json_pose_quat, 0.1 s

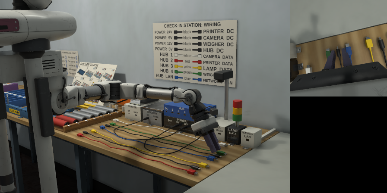R 721 -372 37, 0 -50 -87, -100 1 0, 21. Base. Camera -360 -1030 523, 71 67 -21, 68 -73 -4
{"arm": {"position": [0.721, -0.372, 0.037], "rotation": [0.181, 0.681, -0.686, 0.183], "gripper": 0.021}, "base": [0.000, 0.000, 0.000]}

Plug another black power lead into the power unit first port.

{"arm": {"position": [0.721, -0.371, 0.036], "rotation": [0.182, 0.678, -0.689, 0.182]}}
